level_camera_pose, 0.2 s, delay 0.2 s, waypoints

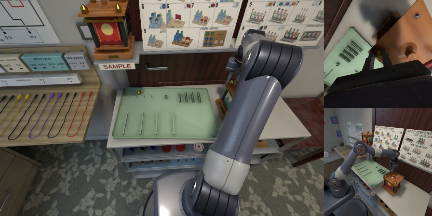R 372 497 575, 0 100 0, 91 0 -42, 24. Base. Camera 691, 0 78 62, 100 0 0
R593624394500600500591500458024 B500500500

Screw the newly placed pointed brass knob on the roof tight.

R593624394500600501528501404018 B500499500
